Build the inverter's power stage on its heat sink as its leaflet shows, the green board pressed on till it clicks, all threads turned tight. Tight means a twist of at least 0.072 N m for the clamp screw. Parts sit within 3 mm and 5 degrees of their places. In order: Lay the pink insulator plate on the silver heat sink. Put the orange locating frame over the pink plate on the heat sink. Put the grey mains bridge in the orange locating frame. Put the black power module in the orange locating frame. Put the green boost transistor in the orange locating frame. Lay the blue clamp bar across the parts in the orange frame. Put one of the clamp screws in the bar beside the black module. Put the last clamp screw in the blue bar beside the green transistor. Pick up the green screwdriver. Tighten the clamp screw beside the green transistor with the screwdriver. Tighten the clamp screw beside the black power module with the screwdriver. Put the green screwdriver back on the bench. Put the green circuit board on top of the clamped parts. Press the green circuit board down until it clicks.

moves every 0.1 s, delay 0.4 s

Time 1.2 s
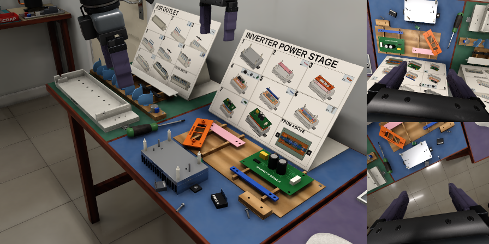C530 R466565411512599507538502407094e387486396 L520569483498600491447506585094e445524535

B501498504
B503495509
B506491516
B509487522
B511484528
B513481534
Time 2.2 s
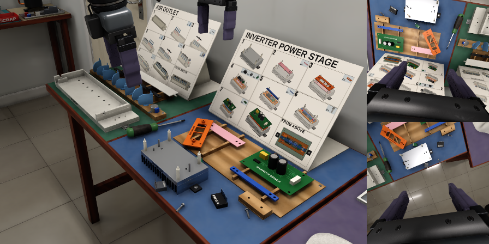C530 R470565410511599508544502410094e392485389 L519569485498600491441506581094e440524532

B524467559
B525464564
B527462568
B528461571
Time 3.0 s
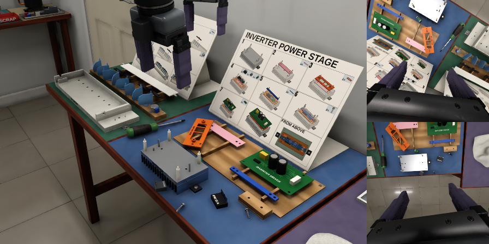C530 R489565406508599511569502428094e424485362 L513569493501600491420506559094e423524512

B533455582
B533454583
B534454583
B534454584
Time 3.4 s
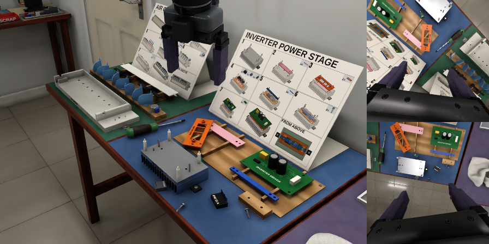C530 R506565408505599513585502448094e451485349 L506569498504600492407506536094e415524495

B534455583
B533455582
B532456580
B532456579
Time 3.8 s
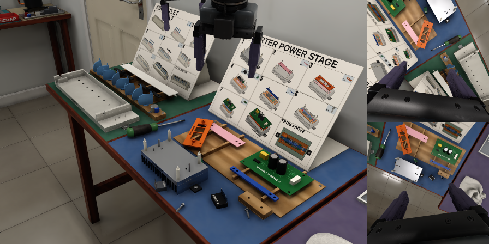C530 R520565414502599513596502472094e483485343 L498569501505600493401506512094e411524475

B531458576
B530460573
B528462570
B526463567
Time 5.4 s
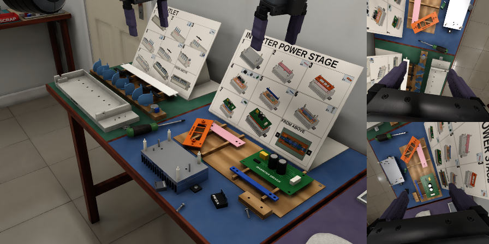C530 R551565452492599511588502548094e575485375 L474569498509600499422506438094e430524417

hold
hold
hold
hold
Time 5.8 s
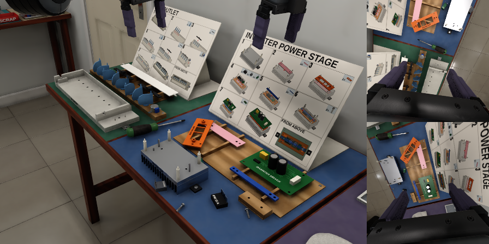C530 R552565455491599510585502552094e579485379 L473569497509600499425506434094e433524415

R500501500 L500501500
R500504500e500504500 L500504500e500504500
R500510500e500510500 L500509500e500510500
R500515500e500516500 L500515500e500516500
R500519500e500519500 L500520500e500519500
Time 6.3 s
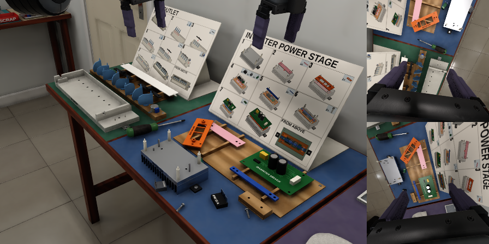C530 R552565455491599510585502552094e579485379 L472569497509600499425506434094e433524415

R500524500e499521500 L500524500e500520499
R500525500e499522500 L500525500e501520499
R499522500e500521500 L500522500e500520499
R500519500e500520500 L500519500e500520500
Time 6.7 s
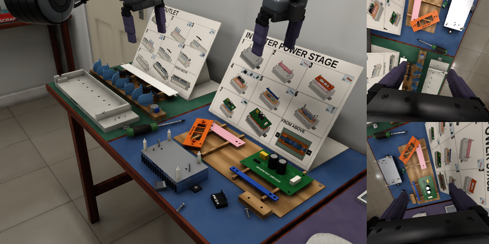C530 R552570455491599510586502552094e579489379 L472574497509600499425506434094e433528415

R500519500e500520500 L500520500e500520500
R500520500e500520500 L500521500e500520500
R500520500e500520500 L500519500e500520500
R500520500e500520500 L500519500e500520500
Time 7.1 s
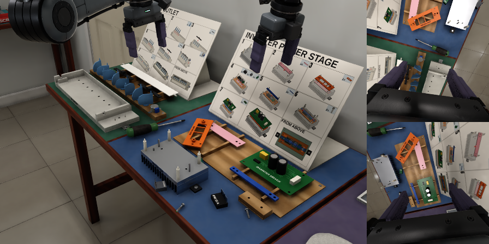C530 R552581455491599510585502552094e579499379 L473585497509600499425506434094e433537414

R500520500e500520500 L500521500e500520500
R500519500e501519500 L500519500e500520500
R500519500e501519500 L500519500e500520500
R501519500e500520500 L500519500e500520500
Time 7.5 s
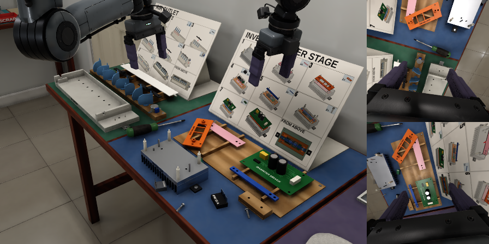C530 R552590455491599510585502552094e579508379 L472594497509600499425506434094e433546414

R500520500e500521500 L500520500e500520500
R500520500e500520500 L500520500e500520500
R500519500e500520500 L500519500e500520500
R500519500e500520500 L500519500e500520500
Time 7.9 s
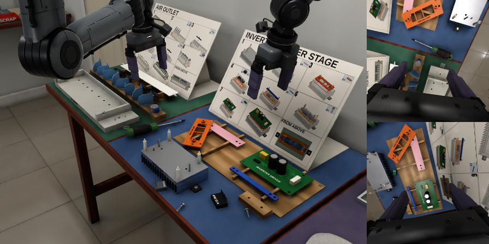C530 R552598455491599510585502552094e579517379 L472603497509600499425506434094e433555414

R500519500e500520500 L500519500e499520500
R500516500e501518500 L500516500e499520501
R500511500e502514500 L500510500e499517501
L500504500
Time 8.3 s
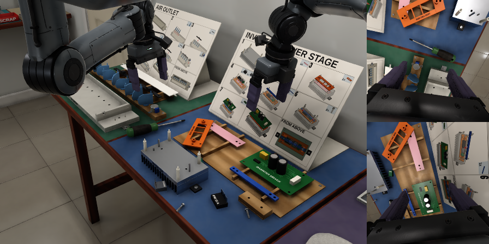C530 R552607455491599510585502552094e579526379 L472611497509600499425506434094e433564414

hold
L500501500
hold
L500501500
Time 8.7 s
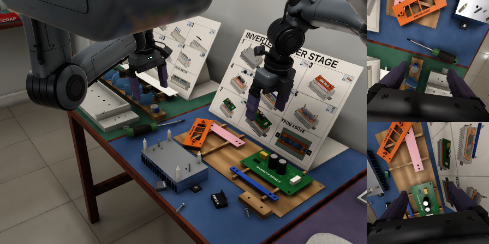C530 R552613455491599510585502552094e579533379 L472617497509600499425506434094e433572415

L500501500500500500493
L502501500502506500500
L504502498504514500485
L508503496508526500500
L512505494511537500478
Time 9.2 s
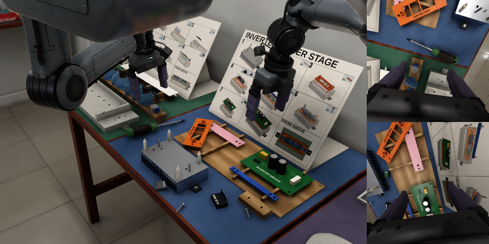C530 R552613455491599510585502552094e579534379 L472617497509600499425506434094e433573415

L514506494514544501500
L515505494515547503500
L516505494516548505500
L516505494517547507500
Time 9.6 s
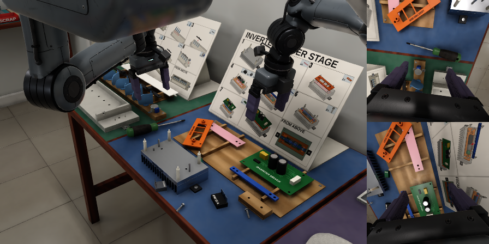C530 R552613455491599510585502552094e579534379 L474618497509599504412510453081e432572412

L516504494517547509500
L516504494517547510500
L516504494516545511500
L516505494516542513500
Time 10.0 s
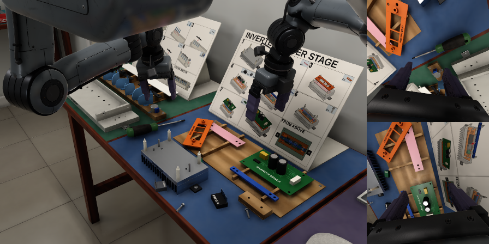C530 R552613455491599510585502552094e579534379 L481620494513597519403508524072e422571410

L514505494516538513500
L511504495515535514500
L511504495514532514500
L512504495514531514500
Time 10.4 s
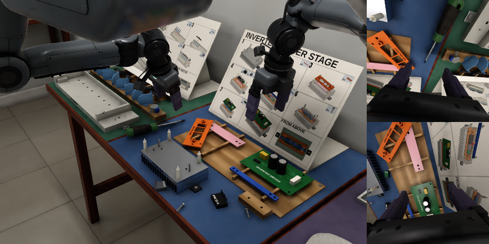C530 R552613455491599510585502552094e579534379 L487622491516593532436485576072e398565433

L511504495514530515500
L510504495513529516500
L510504493514530518500
L511504492515530520500
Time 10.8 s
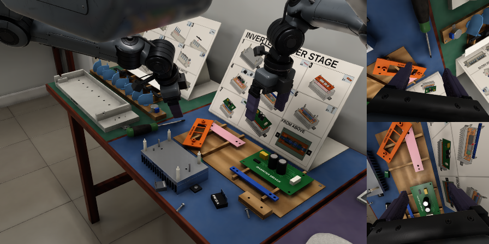C530 R552613455491599510585502552094e579534379 L494624488519587545499454589072e396552468

L512504493516531522500
L513505492518534525500
L514505493520536529500
L515504493521535531500
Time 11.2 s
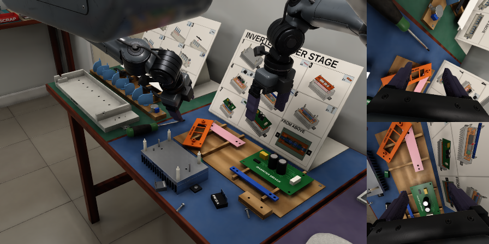C530 R552613455491599510585502552094e579534379 L499626486521581555549443566072e412542486

L513506492519530529500
L510509493516524524500
L507510495511516517500
L504509498505508509500
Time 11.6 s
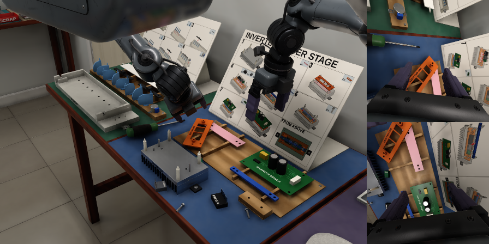C530 R552613455491599510585502552094e579534379 L505627483523572565590459514072e435536495

L501507499501503503500
L499503500500501501500
hold
hold
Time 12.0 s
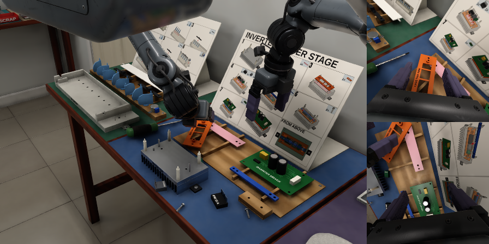C530 R552613455491599510585502552094e579534379 L510630481524563574596495472072e450537492

L500505500
L500511500
L500515500
L500517500
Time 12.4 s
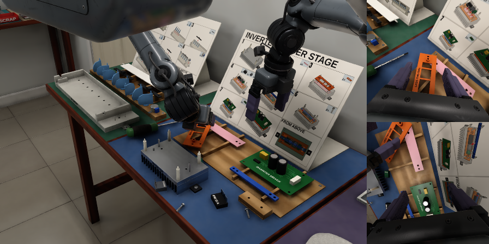C530 R552613455491599510585502552094e579534379 L510632480525563574595499469072e451538491

L499513500
L500508499
hold
L500501500
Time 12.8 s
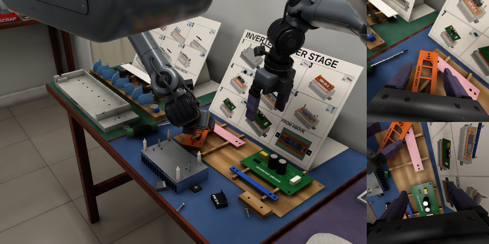C530 R552613455491599510585502552094e579534379 L510637481525563574595499469072e452540489

L500500500500501500479
hold
L500499500500500500500
hold
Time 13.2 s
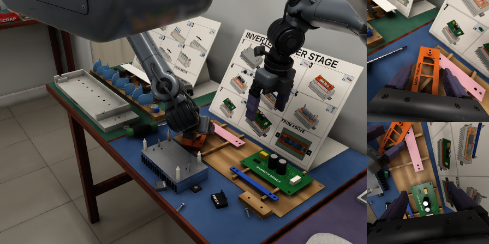C530 R552613455491599510585502552094e579534379 L510640480525563574595499469072e454541487

hold
hold
hold
L500500500500500500496
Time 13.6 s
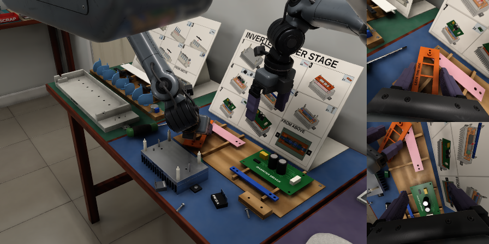C530 R552613455491599510585502552094e579534379 L510640480525563574595499469055e454541487

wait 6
L499495502
R499501501501500500484 L497488506
R494504506504500503500e502501496 L494479514
R487509512509499506468e504503491 L490472521
R477516522516498511500e502513482 L487466530
R467522529522497515467 L484464535
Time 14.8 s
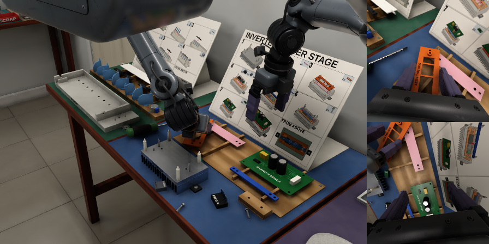C530 R552613455491599511585502552094e579534379 L509639481525563573595499469055e453541488

R462524534527497517500 L482464537
R462524535528497517500 L482465537
R469523529525498514500 L483464538
R477520522520499510500 L483464538
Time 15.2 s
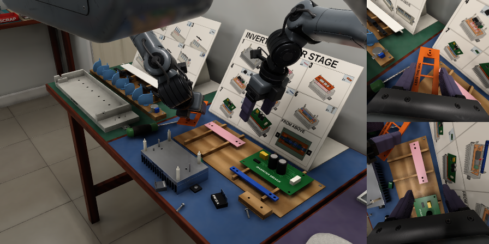C530 R544619462479594527584503554061e580536375 L505626492525563573595499469055e446531497

R487516513512499506500 L484467535
R494511506505500503500 L485470531
R499505502 L490477523
R500502500501500500500 L494486515
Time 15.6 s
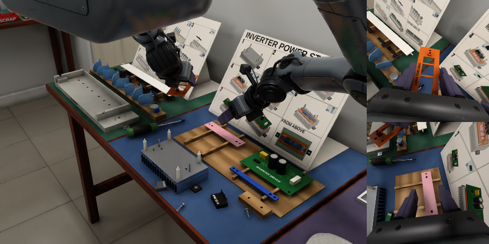C530 R530629476458571557581501558050e572549368 L497610508525563573595499469055e432515505

L497494507
hold
L500500500
hold
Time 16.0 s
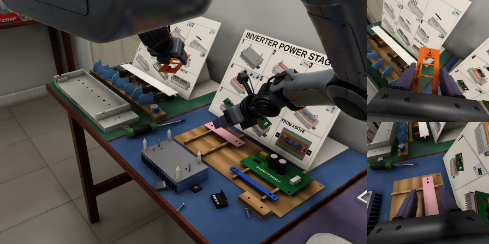C530 R527633479455564562581499559050e567552369 L491598520525563573595499469055e417503507

R500501500
R500505500500500501500
R500510500
R499514500
R499515500
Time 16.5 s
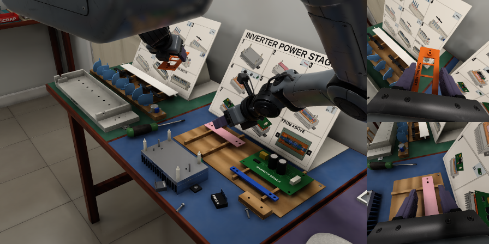C530 R527633479455564562581499559050e567552369 L491597521525563574595499469055e416502507

R500512500
R500508500
hold
hold
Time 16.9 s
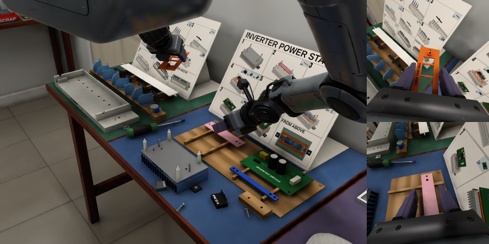C530 R527638479455564562581500559050e565553371 L491597521525563574595499469055e416502507

R501500500500500500475
hold
R500500500
hold
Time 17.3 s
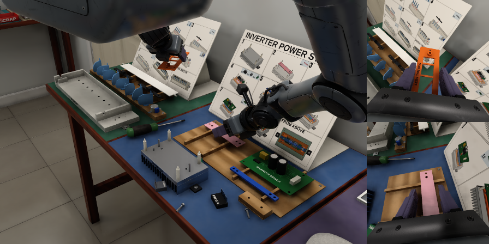C530 R527641479455564562581500559050e563554372 L491597521525563574595499469055e416502507

hold
hold
hold
hold
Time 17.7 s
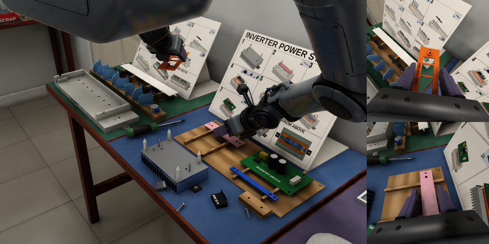C530 R527641478455564562581500559035e563554372 L491597521525563574595499469055e416502507

R497495497
R493489493
R485483484
R476478475
R468477466
R463478461e505507462
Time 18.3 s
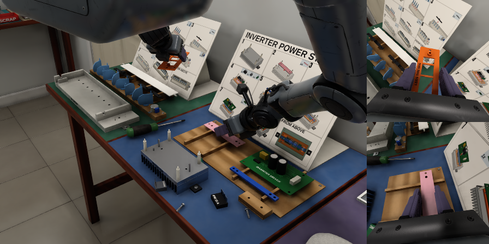C530 R526640478455564562581500559033e563554371 L491597521525563574595499469055e416502507

R460478460500499501500e502507463 Le499501499
R460478460
R462479460
R463481462
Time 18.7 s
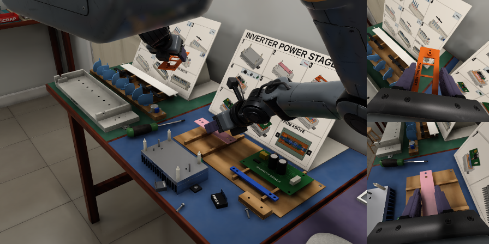C530 R517631468455564562581500559033e569555359 L491597521525563573595499469055e416502507

R470490470
R478501478500499500500
R488512488
R496519496
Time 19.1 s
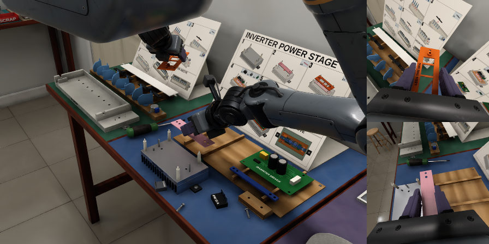C530 R499622450454564562581500559033e569558343 L491597521525563574595499469055e415502507

R499517500
R500512500
R500506500
R500502500
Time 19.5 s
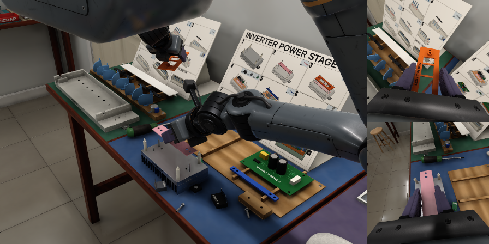C530 R490621440454564562580500560033e567560337 L491597521525563574595499469055e415502507

hold
hold
R501501500
R501503500
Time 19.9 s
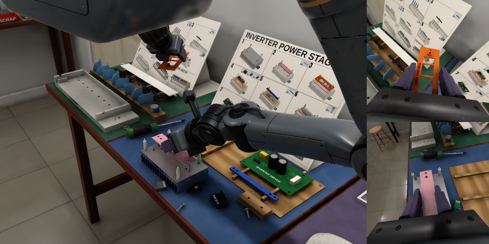C530 R489627439454564562580500560033e565561337 L491597521525563574595499469055e415502507

R500506500
R500508500
R500511500
R500513500
R500511500
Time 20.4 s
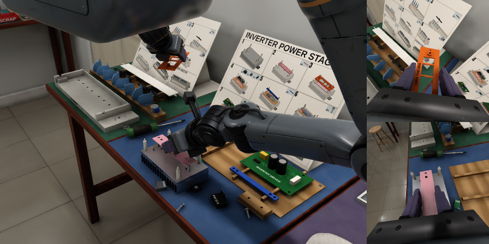C530 R489628440454564562580500560033e565561337 L491597521525563574595499469055e415502507

R500507500
R500504500
hold
hold
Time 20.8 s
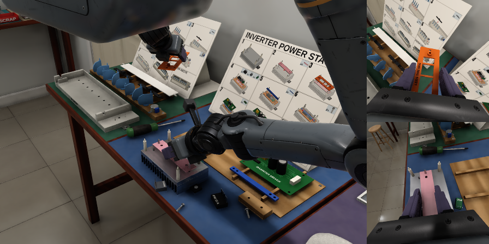C530 R489633440454564562580500560033e563562338 L491597521525563574595499469055e415502507

R500501499500500500510
R500501499500500500509
hold
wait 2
R499501499499500500500
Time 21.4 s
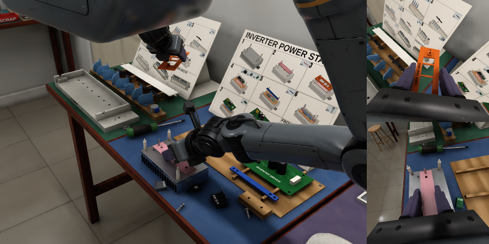C530 R489634440454564562580500560033e563562338 L491597521525563574595499469055e415502507

hold
hold
R503496500499502500500 L500497496499502501500
R510489500498505500500 L500496491498506503500
R525482502496512499500 L501500479495515507500e488493498
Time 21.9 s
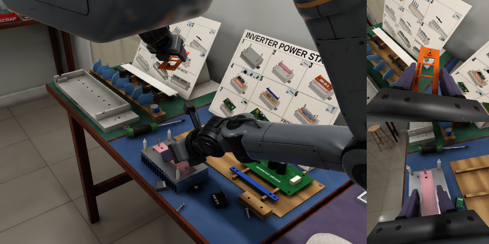C530 R489634440454564562580500560042e563562338 L491597521525563574595499469055e415502507

R539478504495518498500 L503505467491523511500e479499494
R549476504494524498500 L502512455489531513500e473506490
R558476504494528498500 L502517447489538513500e474507490
R561476504495530498500 L503519445489541510500e482505492
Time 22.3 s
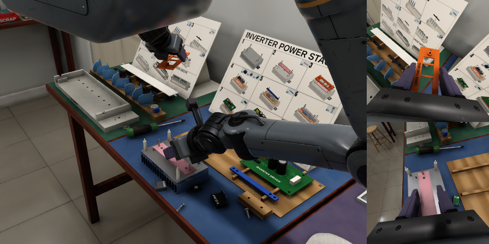C530 R493631440458565563584501555042e564562337 L491596518528566570593501462055e414501506

R562476504497531498500 L503519444490542508500
R561476505499531498500 L501518444491543504500e494505496
R561476504500531497500 L501518443491544501500e498507498
R561475503502531497500 L500517443492544497500e505508500
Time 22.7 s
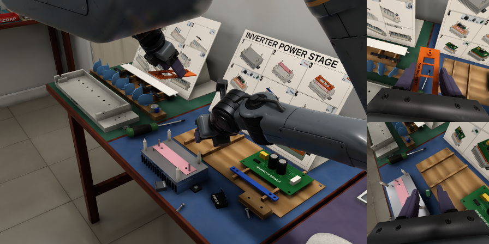C530 R516620441485572568598502520042e568558329 L492602498541581541562508422055e404502503

R562474503504531497500 L501516444492543493500e509511501
R560475502506529497500 L500516443492542490500e512517500
R554477502506526497500 L499516444493541487500e519520501
R541483502505520497500e508497524 L499516448493537485500e525520502
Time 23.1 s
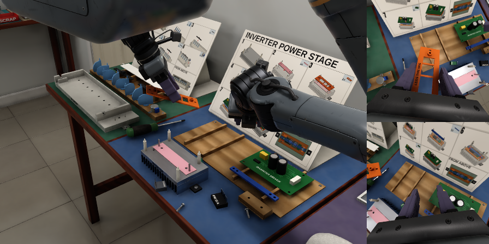C530 R542610442519573566596499473042e569557325 L492610473550586499501498400055e401504502

R527489502504514497500e505498521 L499516456494532484500e528521502
R513495501502507498500 L498518469495522488500
R504498501 L499520481497512493500
L500517492499506497500
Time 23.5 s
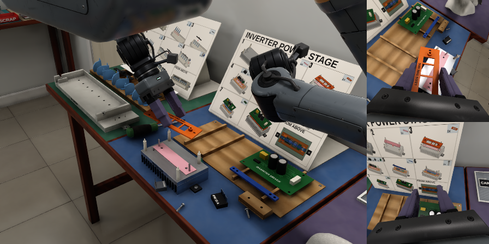C530 R567599443547567558577500437042e573554330 L492617448550575457441493420055e407511502

R500500500 L500512498
hold
hold
L500500500
